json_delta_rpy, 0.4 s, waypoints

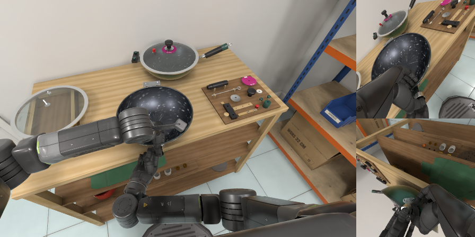R 386 19 71, 87 -30 40, 36 -18 -91, 0, tips 16 37 105, 19 55 107, 7 44 76, -10 41 68, -21 40 61. L 367 -3 90, -23 -7 -97, -96 17 22, 43, tips 16 -16 124, 21 -77 125, 4 -72 125, -12 -71 122, -27 -71 109. Base. Head -10 52. Camera 65 -12 631, 60 -11 -79, -17 -98 0

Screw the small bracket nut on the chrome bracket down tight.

{"right": {"position": {"x": 0.0, "y": 0.0, "z": 0.2}, "rotation": {"roll": 0.1, "pitch": 0.0, "yaw": 0.0}, "grip": 0.03, "thumb": {"thumb_x": 2.2, "thumb_y": -3.7, "thumb_z": 0.2}, "index": {"index_x": -1.2, "index_y": 5.0, "index_z": 0.1}, "middle": {"middle_x": 0.0, "middle_y": 0.0, "middle_z": -0.6}, "ring": {"ring_x": 0.0, "ring_y": 0.0, "ring_z": -0.8}, "little": {"little_x": 0.2, "little_y": 0.0, "little_z": 0.1}}, "left": {"position": {"x": -0.1, "y": -0.1, "z": -0.8}, "rotation": {"roll": 0.0, "pitch": 0.1, "yaw": 0.0}, "grip": 0.29, "thumb": {"thumb_x": -0.3, "thumb_y": -12.2, "thumb_z": -1.8}, "index": {"index_x": -0.1, "index_y": 4.8, "index_z": -0.4}, "middle": {"middle_x": 0.3, "middle_y": 3.3, "middle_z": -0.4}, "ring": {"ring_x": 0.2, "ring_y": 1.3, "ring_z": 0.1}, "little": {"little_x": 0.1, "little_y": 0.2, "little_z": 0.0}}, "base": {"forward": 0.0, "left": 0.1, "turn_left": 0.0}}
